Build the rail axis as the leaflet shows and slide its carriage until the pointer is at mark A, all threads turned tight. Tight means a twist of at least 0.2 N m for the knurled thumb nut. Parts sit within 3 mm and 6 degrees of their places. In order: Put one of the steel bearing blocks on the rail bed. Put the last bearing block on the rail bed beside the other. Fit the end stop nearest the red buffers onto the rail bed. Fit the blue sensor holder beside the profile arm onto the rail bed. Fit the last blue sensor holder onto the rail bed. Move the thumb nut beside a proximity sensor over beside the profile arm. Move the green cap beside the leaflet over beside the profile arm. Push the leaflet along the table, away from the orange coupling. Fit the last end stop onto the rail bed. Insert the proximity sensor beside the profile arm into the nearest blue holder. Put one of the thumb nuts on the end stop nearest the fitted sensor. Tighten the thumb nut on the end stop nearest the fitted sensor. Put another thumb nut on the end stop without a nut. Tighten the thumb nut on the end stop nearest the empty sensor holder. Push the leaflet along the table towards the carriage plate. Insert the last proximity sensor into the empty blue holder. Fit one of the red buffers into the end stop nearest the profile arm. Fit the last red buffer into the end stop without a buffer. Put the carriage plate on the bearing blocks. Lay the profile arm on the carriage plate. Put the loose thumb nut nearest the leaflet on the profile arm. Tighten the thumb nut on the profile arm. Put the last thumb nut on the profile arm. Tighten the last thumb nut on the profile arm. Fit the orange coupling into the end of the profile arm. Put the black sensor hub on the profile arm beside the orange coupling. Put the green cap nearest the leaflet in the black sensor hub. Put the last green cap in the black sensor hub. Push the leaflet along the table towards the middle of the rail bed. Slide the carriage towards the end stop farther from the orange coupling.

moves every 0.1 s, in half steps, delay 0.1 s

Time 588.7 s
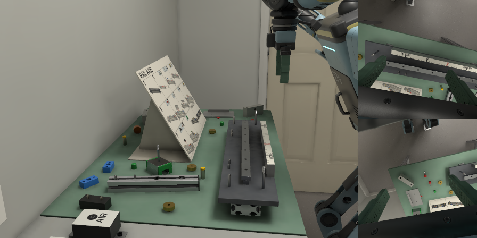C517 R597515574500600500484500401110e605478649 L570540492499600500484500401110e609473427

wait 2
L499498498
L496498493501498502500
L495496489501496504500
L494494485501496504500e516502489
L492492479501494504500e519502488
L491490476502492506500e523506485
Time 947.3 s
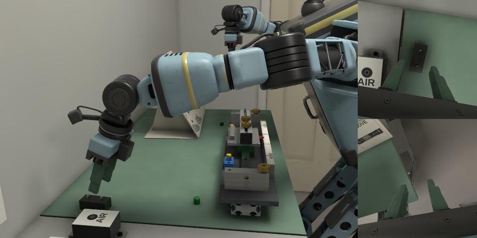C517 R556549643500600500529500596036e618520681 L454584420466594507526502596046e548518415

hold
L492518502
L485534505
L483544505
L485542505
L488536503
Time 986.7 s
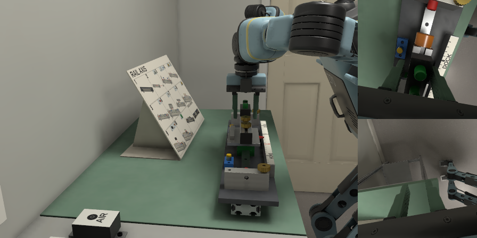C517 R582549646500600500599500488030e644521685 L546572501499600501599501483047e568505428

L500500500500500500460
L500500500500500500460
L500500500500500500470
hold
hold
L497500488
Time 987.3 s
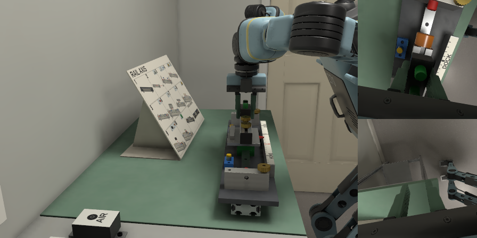C517 R582549646500600500599500488030e644521685 L547571501499600501599501484030e568505428

L495500476
L494500466
L494500464
L492500467
L494500473
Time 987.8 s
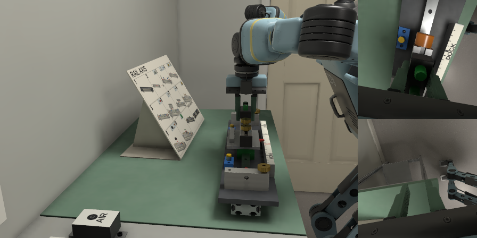C517 R582549646500600499599500488030e644521685 L546572495499600501599501483030e571506423

L497500482
hold
L499500496
hold
L500500500
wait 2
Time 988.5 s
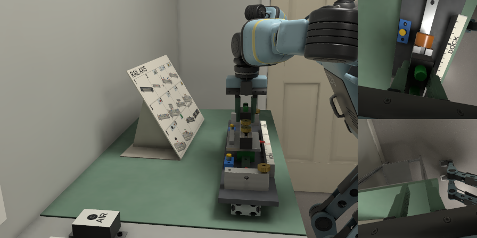C517 R582549646500600500599500488030e644521685 L545572492499600501599501483030e574507421

hold
L500500500500500500516
hold
hold
hold
hold
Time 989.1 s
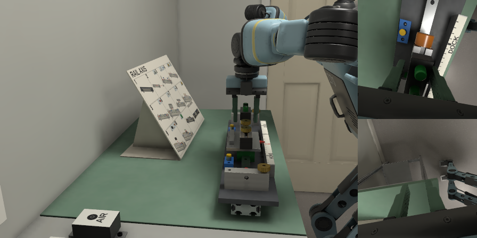C517 R582549646500600500599500488030e644521685 L545572492499600501599501483046e574507421

L499484498
L499464496
L499436496
L498412501
L498402501e510458507
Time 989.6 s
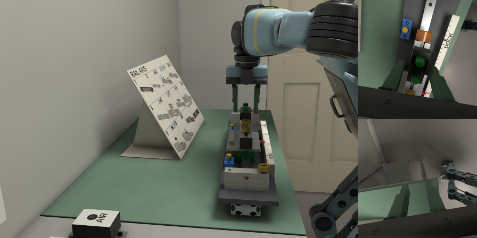C517 R582549646500600500599500488030e644521685 L545561492499600501599501484046e575505420

L500404500
L500420500
L500444500
L500472500
L500492500
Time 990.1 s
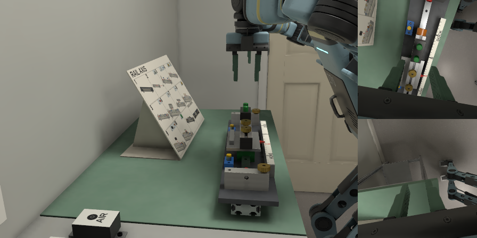C517 R582549646500600500599500488030e643521685 L545541492499600501599501484046e577497422

hold
hold
hold
hold
hold
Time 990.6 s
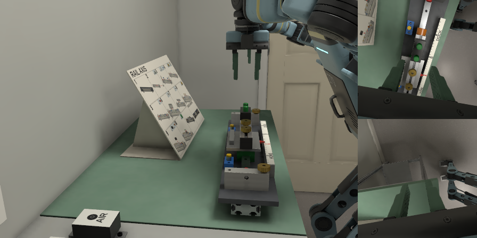C517 R582549646500600500599500488030e643521685 L545540492499600501599501484046e577496422

hold
hold
hold
hold
hold
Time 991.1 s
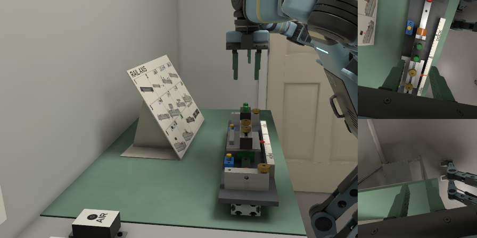C517 R582549646500600500599500488030e643521685 L545540492499600501599501484046e577496422

done
